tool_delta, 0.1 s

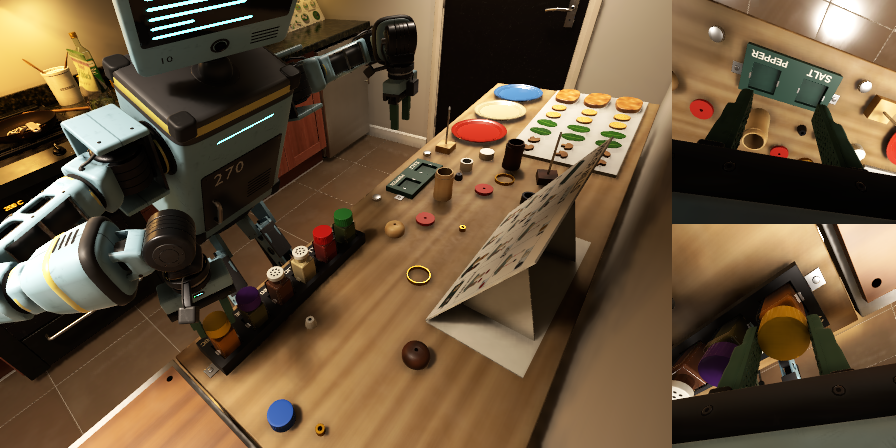R -279 537 393, 0 100 1, -86 0 -51, 44. L 136 438 962, 1 100 -1, 56 0 83, 58. Base. Camera 1479, -7 64 77, 99 10 0

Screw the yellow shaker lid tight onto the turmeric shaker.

R499500500499500552497 L500500500 B500500500
